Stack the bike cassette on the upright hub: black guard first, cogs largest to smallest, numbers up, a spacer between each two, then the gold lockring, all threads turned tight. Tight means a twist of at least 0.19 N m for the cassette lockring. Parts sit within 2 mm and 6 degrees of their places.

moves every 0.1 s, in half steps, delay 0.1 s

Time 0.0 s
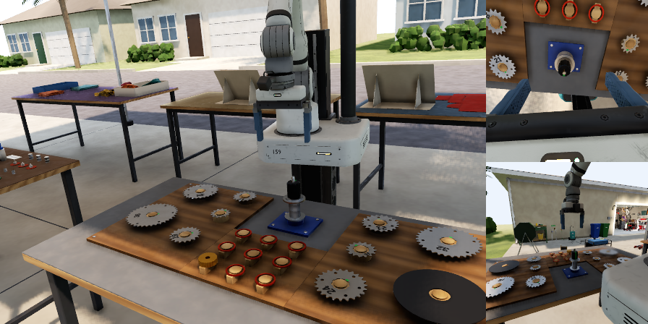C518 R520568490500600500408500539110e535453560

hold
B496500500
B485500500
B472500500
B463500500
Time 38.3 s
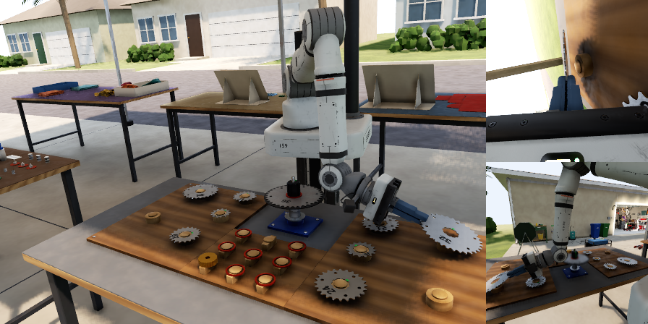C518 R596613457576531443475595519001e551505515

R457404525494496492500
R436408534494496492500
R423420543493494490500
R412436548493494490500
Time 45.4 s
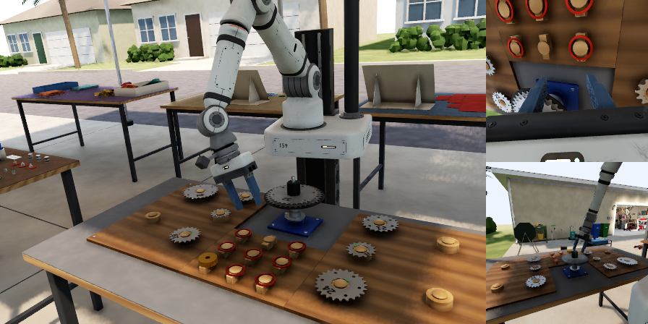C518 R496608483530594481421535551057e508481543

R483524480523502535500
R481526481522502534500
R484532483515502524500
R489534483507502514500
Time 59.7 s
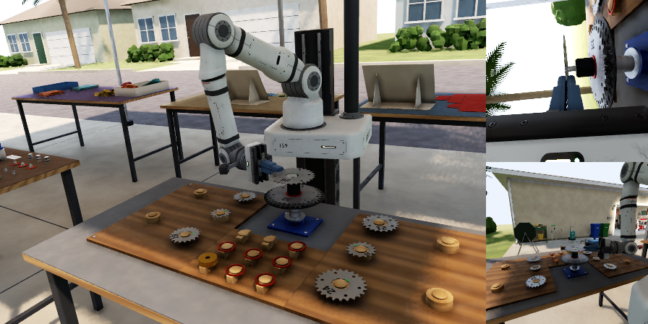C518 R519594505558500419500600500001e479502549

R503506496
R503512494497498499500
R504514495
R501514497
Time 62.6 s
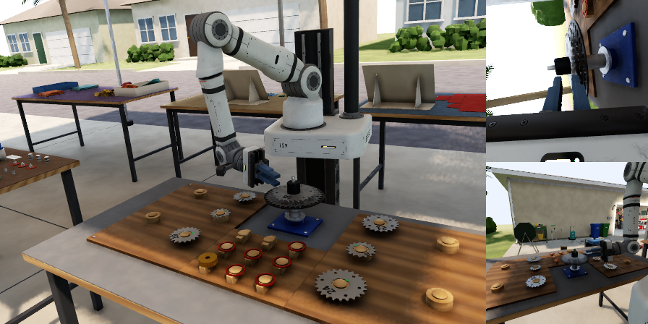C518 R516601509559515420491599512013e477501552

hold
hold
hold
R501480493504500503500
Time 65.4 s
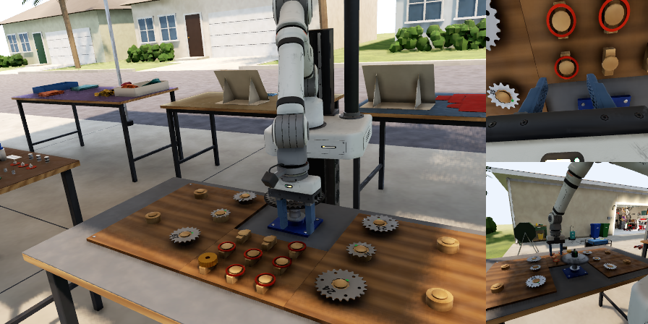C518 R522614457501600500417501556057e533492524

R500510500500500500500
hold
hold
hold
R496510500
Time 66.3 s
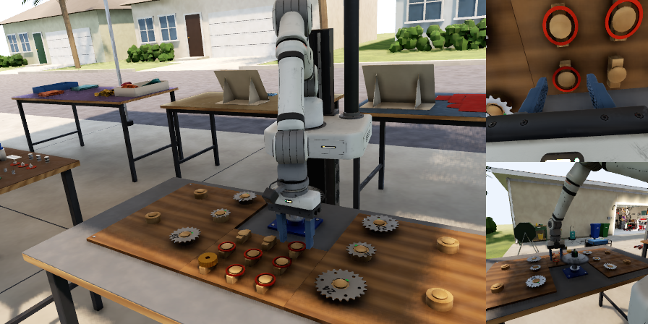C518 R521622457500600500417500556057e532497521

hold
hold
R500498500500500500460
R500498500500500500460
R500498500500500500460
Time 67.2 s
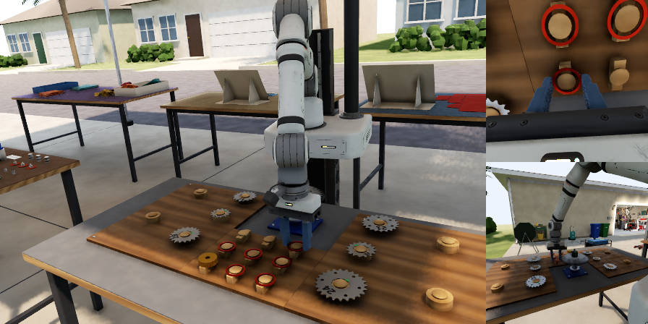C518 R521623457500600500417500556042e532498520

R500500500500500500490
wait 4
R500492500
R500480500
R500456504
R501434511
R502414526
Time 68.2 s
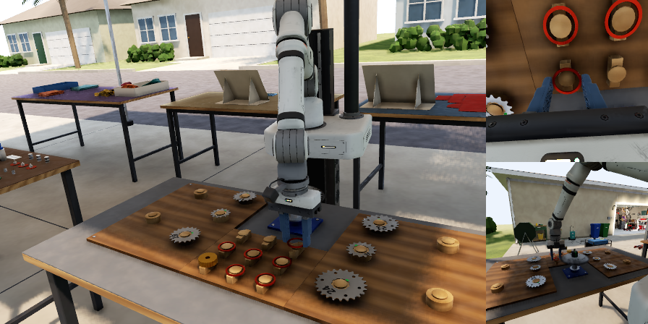C518 R521621457500600500417500556042e533496522

R505404545
R508406566
R508418584
R508436597
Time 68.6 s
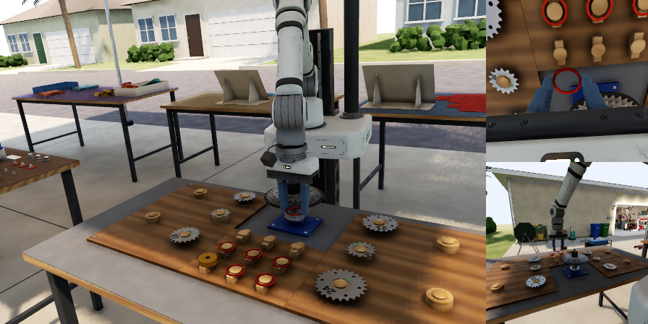C518 R522601465500600500417501556042e534481533

R509452604
R510472605
R511490598
R507510573
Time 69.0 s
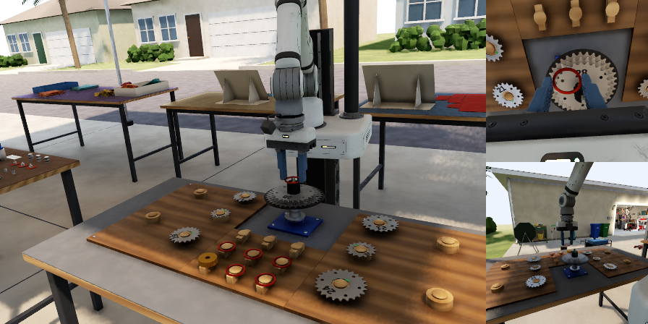C518 R524591485500600499417501556042e536467549

R505520547
R502518521
hold
hold
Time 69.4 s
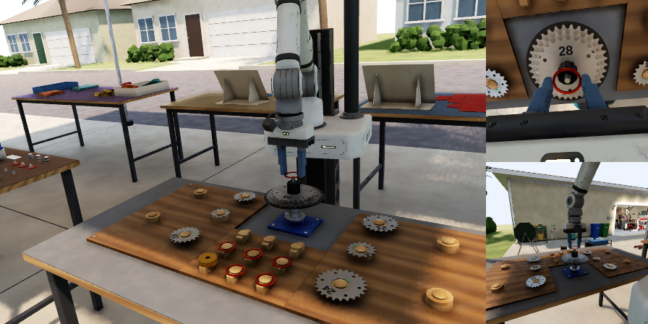C518 R525594496500600500417500556042e537464553

hold
hold
R500508500
R501516502
R501520502
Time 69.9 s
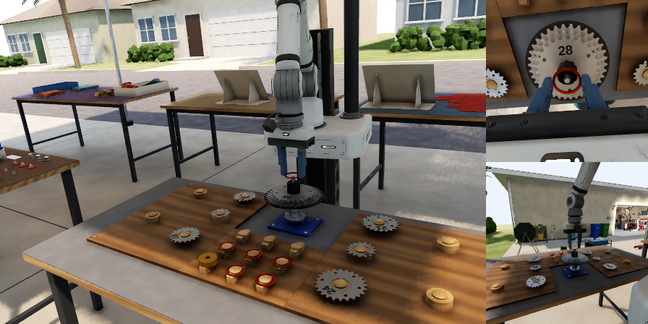C518 R525594496500600500417500556042e537464553

R501518502
R500516500
R500514500
R500516500
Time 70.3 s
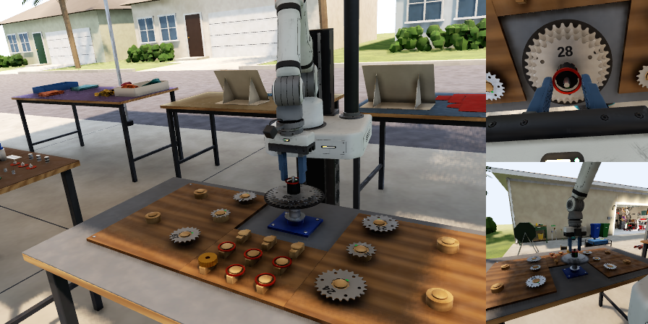C518 R525598496500600500417500556042e536466550

R499518503
R498520501
R500522500
R500522500
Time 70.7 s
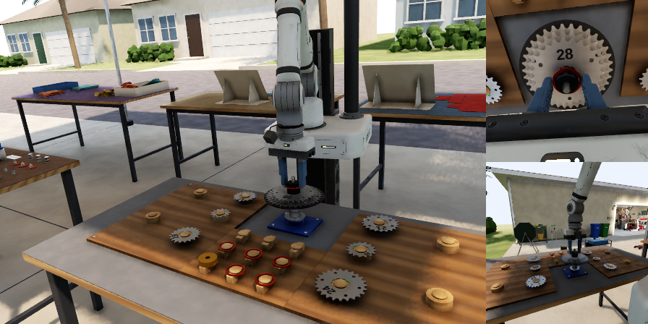C518 R525602496500600500417501556042e536467548

R500520500
R500512500
hold
hold
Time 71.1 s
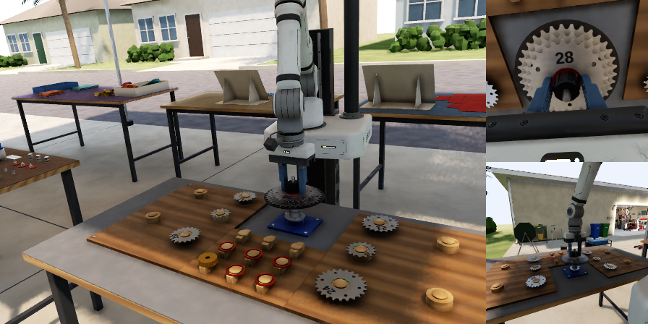C518 R525606496501600500417500556042e535470545

R501500502500500500510
R501500502500500500509
hold
hold
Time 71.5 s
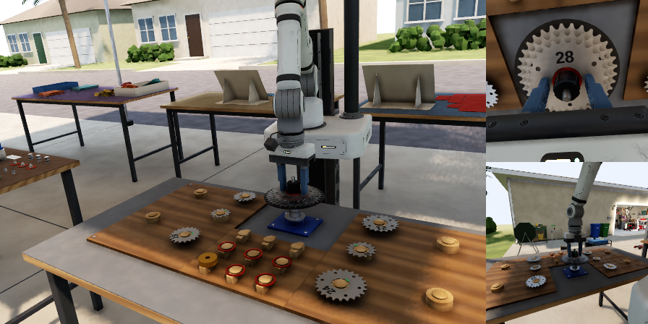C518 R525606496500600500417500556050e535469545

R500492500
R500478500
R500460500
R500446500
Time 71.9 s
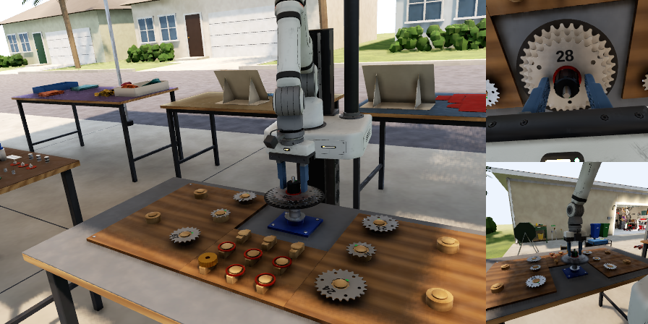C518 R525603496500600500417500556051e535469547

R502450478500502500540
R510470441500506500540
R516494406500510500540
R518510389500514500540
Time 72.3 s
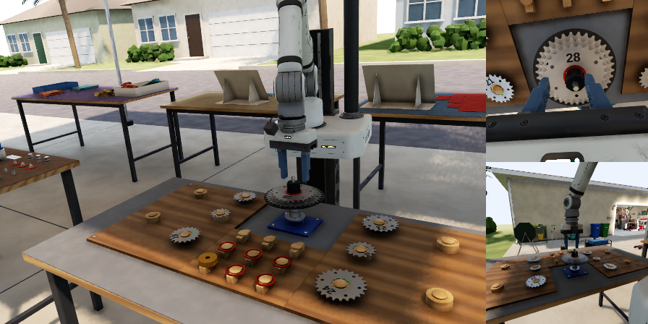C518 R526595489500600500419500558055e537466550

R519518386500518500540
R519524386500520500540
R519528386500520500533
R519530386498520501500
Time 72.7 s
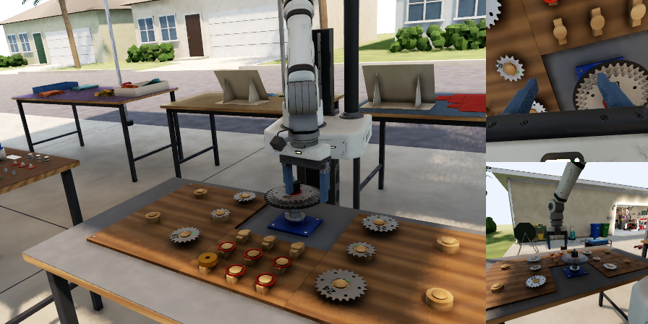C518 R530599466500600501427500568091e538477536

R518530389498520501500
R518532389497520499500
R518536389499520498500
R518540389499520498500
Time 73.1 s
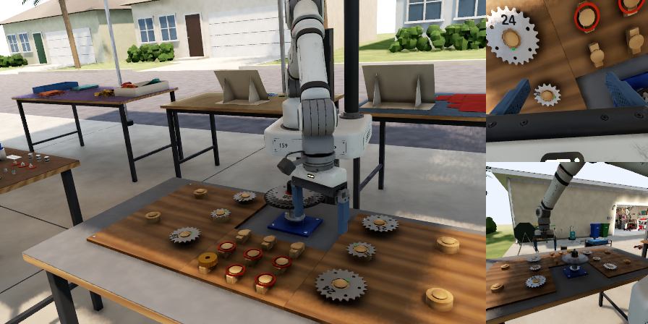C518 R534605444500600500437500578110e540493522

R517542394498518501500
R516544401498514501500
R514544423497510499500
R509544448
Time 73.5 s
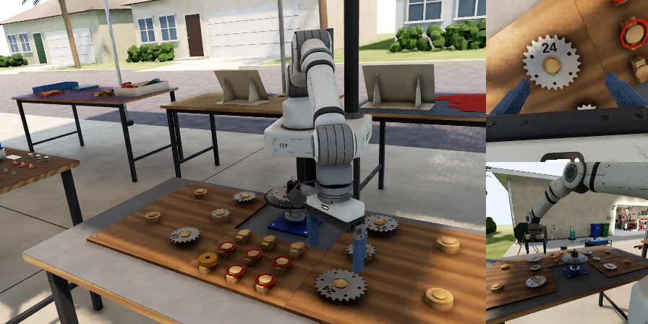C518 R537613423500600501446499584110e542518510

R503530471
R501514488
R501502497
hold
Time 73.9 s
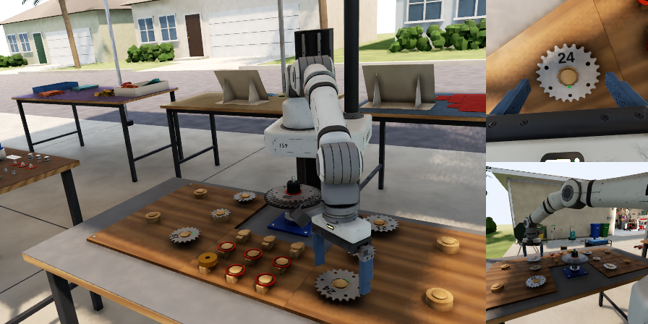C518 R538618418500600500447500585110e542533506

hold
R498510501
R497520504500498500500
R497528504
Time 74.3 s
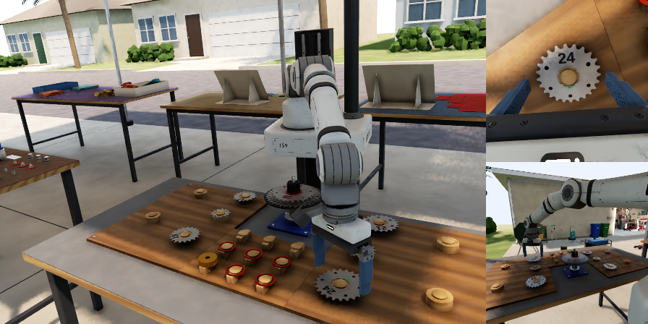C518 R538619418500600500447501585110e542533506

R499524503
R501516502
hold
hold
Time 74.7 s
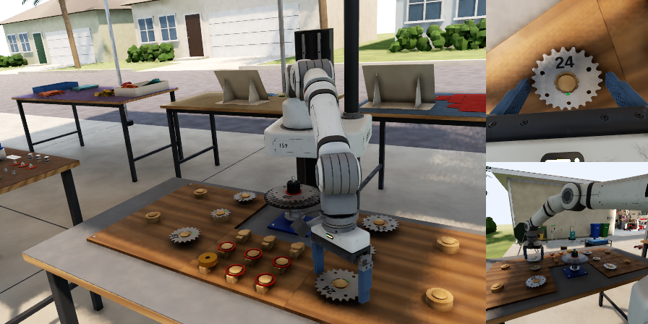C518 R538624418500600500447500585110e542536506

R500498500500500500460
R500498500500500500460
R500498500500500500460
R500500500500500500460
R500500500500500500490
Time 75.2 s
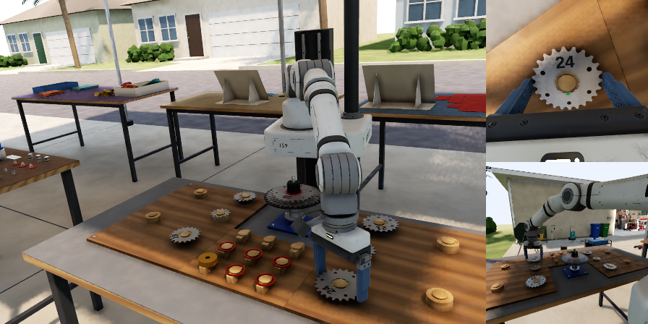C518 R538623418500600500447500585100e542536506

R500500500500500500490
R500500500500500500490
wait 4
R500492500
R501480502
R499456507500498500500
R498436517500496500500
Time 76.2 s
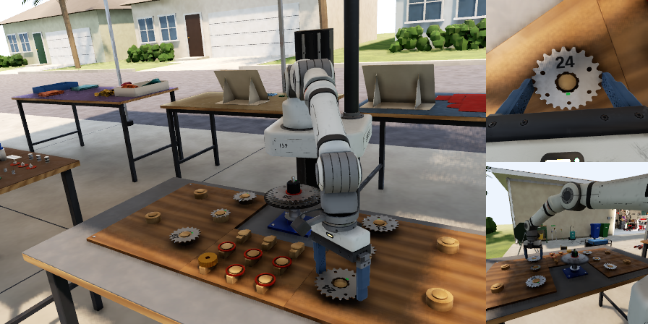C518 R538622418500600500447500585099e542535506

R493418538500490500500
R490416562501486502500
R486422584501484502500
R485434596500482500500
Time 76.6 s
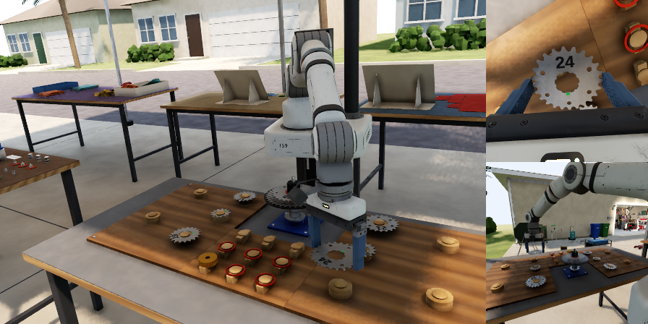C518 R537608425500600499441500581099e542515511

R482446604502482499500
R483456609502482499500
R482464611503484501500
R483470613501484502500
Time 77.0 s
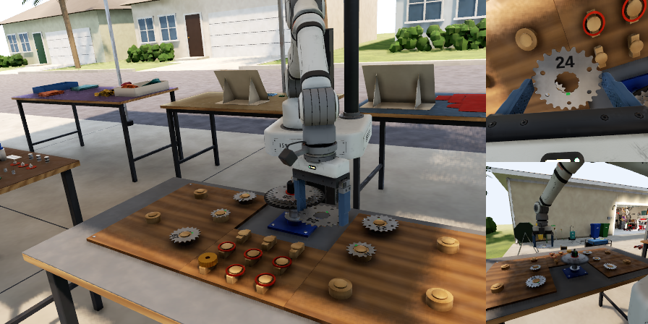C518 R533597445500600499432501573099e540490524

R481476614503482501500
R481480614502482499500
R481486614502482499500
R482492616500484500500
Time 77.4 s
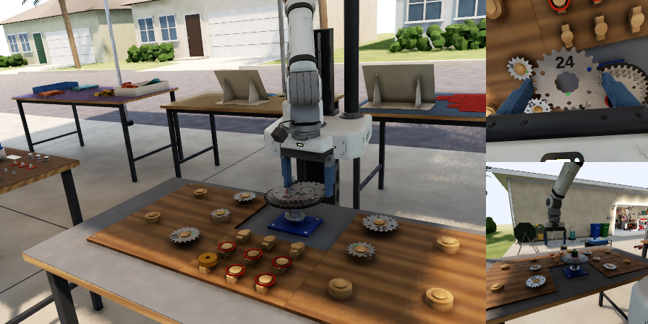C518 R530592468500600500424500564099e539475539

R483500609501486502500
R485506596501490502500
R488514572
R492518549
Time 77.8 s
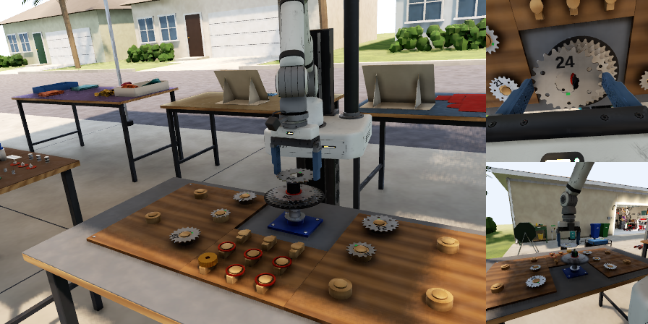C518 R526592489500600499417500556099e538465551

R495514525502500499500
hold
hold
hold
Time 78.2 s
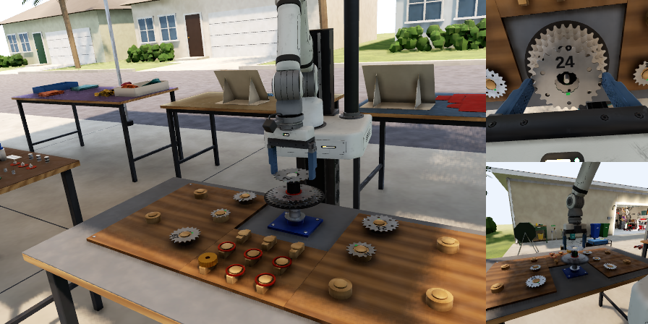C518 R525594496500600500417500556099e537464553

hold
R500514500
R501528502
R501532502500498500500
R501524502
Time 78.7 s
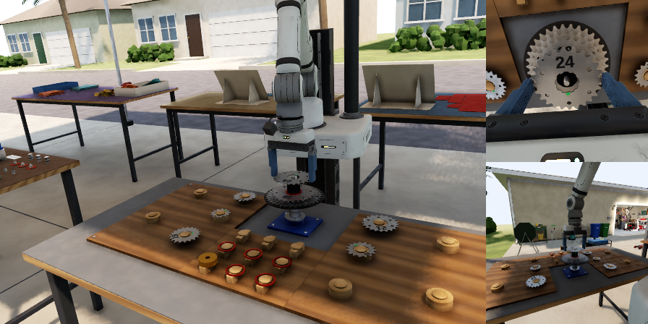C518 R525597496500600500417500556099e536465551

R500522500
R501526502
R500528500
R500524500
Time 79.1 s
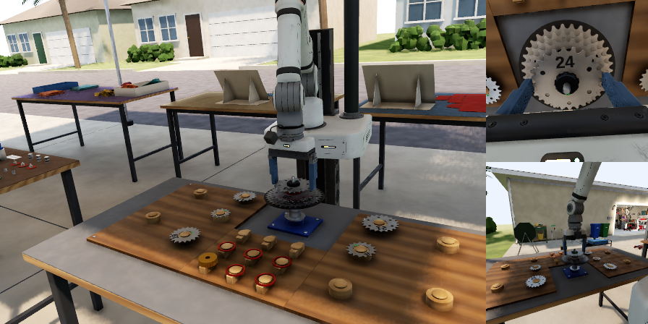C518 R525602496500600500417500555099e536468548

R500514500
hold
hold
R500500500500500500510
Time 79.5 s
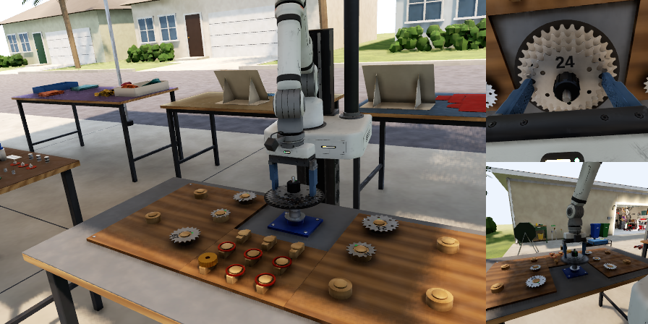C518 R525606496500600500417500555099e535470545

R500500500500500500509
hold
hold
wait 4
R501498502
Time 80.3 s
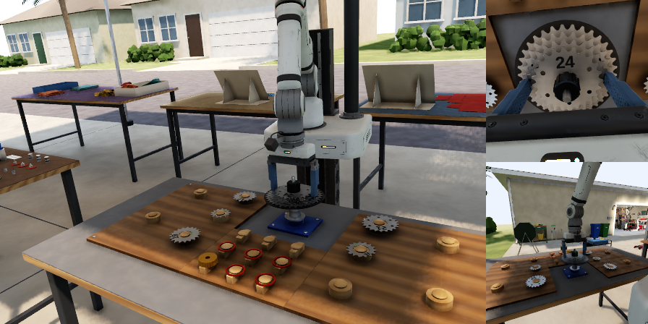C518 R525606496500600500417500555108e535470545

R501486502
R500470500
R500452500
R495446496500500500460
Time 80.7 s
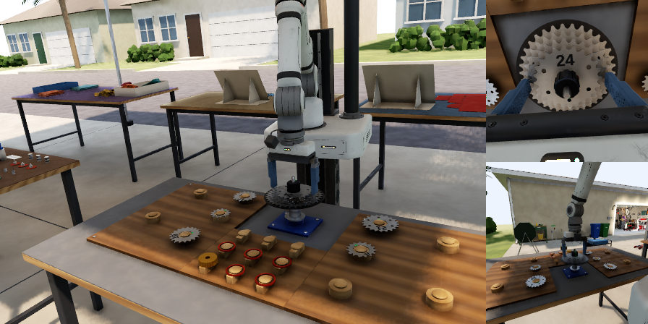C518 R525603496500600500417500555108e536468547

R479460468500500500460
R458484436500500500460
R443512413500502500460
R437528406500502500460
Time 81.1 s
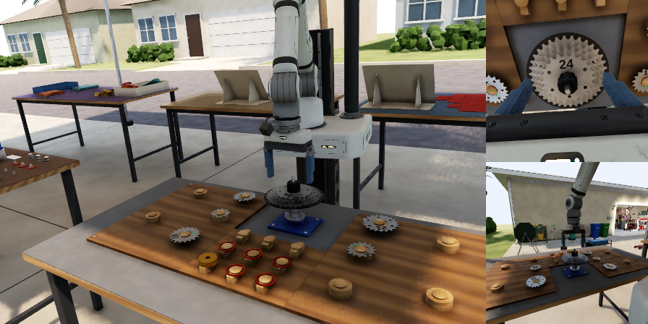C518 R521595490500600500417500555098e535467549

R438538408500500500468
R438542408
R441548409
R442552411
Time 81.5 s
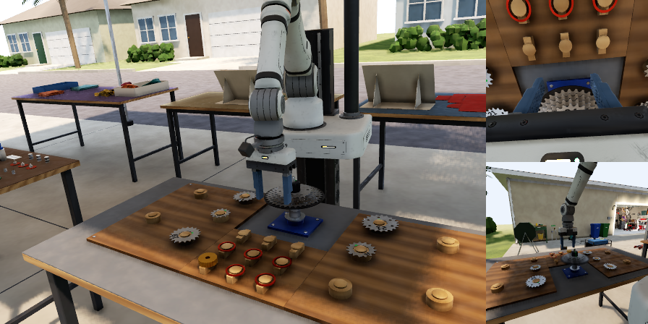C518 R509602472500600500417500556062e527480536

R446554420
R453556432
R468552451
R481542469498502501500
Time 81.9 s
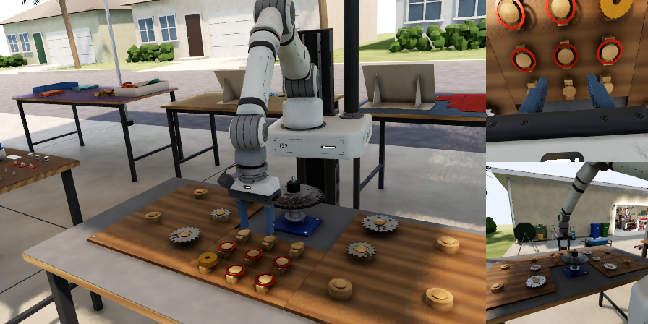C518 R498612455500600501417500556057e521497524

R491524487
hold
hold
hold
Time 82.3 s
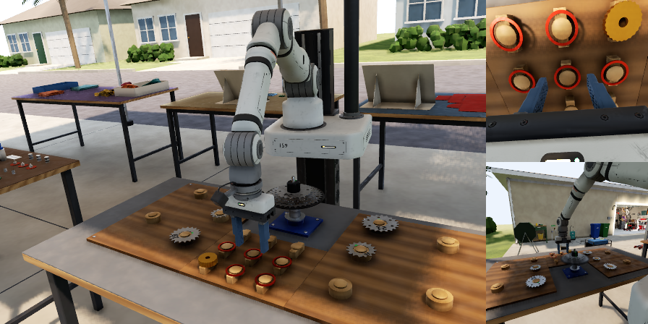C518 R495618451500600500417500556057e519504521

hold
R501510502
R502522504
R502528504
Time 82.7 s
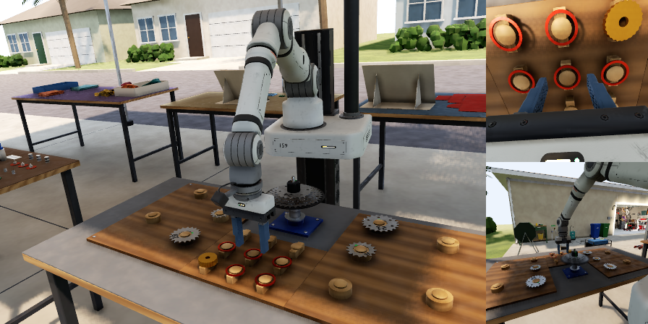C518 R496619452500600500417500556057e519504521

R501524502
R501514502
hold
hold
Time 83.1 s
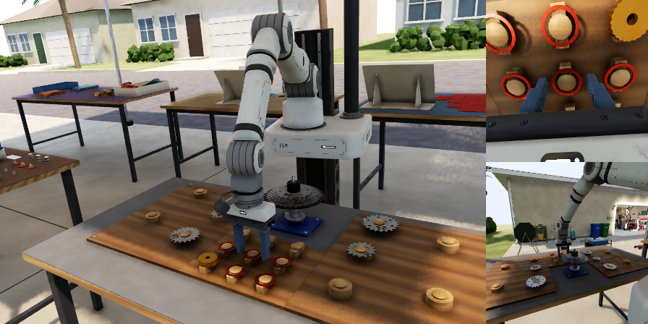C518 R496624452500600500417500556057e518506519

R500500500500500500460
R500500500500500500460
R500500500500500500460
R500498500500500500460
R500498500500500500490
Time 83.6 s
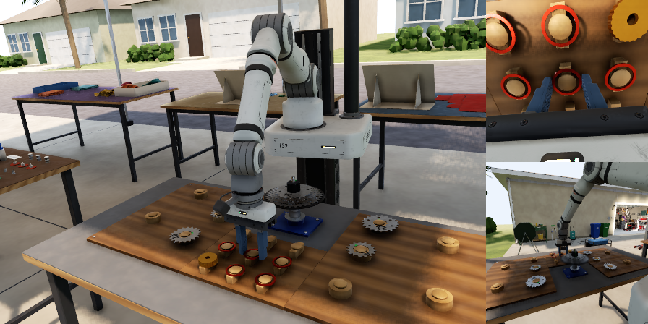C518 R496624452500600500417500556042e518506519

R500500500500500500490
R500500500500500500490
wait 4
R501492502
R501480502
R503456505
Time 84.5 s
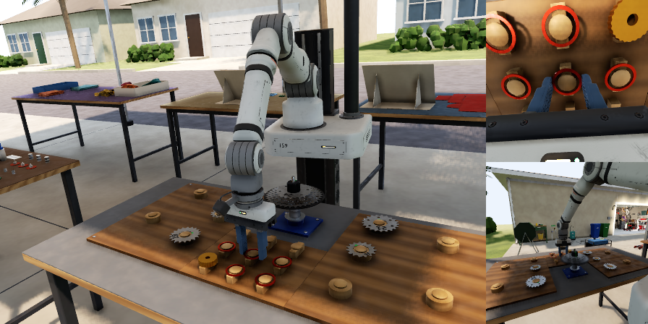C518 R496623452500600500417500556042e519506519

R507434510
R518416525
R530408543
R542412562
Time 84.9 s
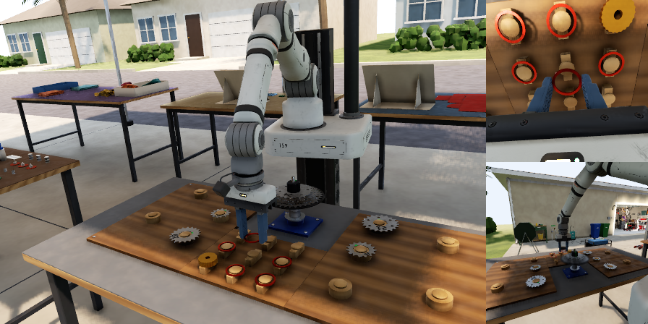C518 R497612454500600500417500556042e520497524

R550424573
R555440584
R558452589
R561464594
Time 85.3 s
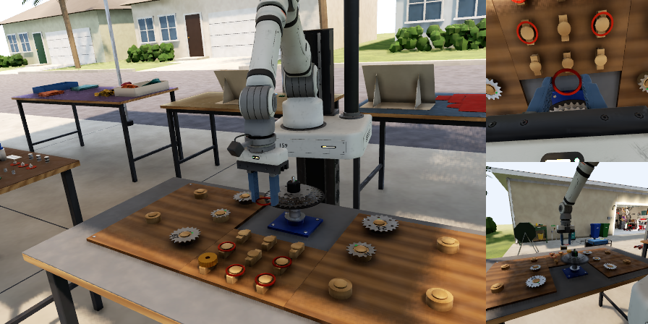C518 R507596468500600499417500556042e527479536

R564474595
R561488590
R556498581
R542512562
